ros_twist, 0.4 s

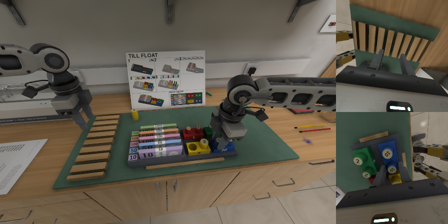R 361 -225 74, 0 0 -100, -100 1 0, 34. L 466 232 135, 0 0 -100, 100 -1 0, 45. Base. Camera 124 -11 435, 76 -10 -65, -13 -99 0

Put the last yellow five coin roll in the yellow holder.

right_twist: {linear: {x: -0.001, y: -0.002, z: 0.030}, angular: {x: 0.00, y: 0.00, z: 0.00}}
right_gripper: {position: 0.039}
left_twist: {linear: {x: 0.145, y: -0.172, z: -0.023}, angular: {x: 0.00, y: 0.00, z: 0.00}}
left_gripper: {position: 0.045}
cmd_vel: {linear: {x: 0.000, y: 0.000}, angular: {z: 0.000}}
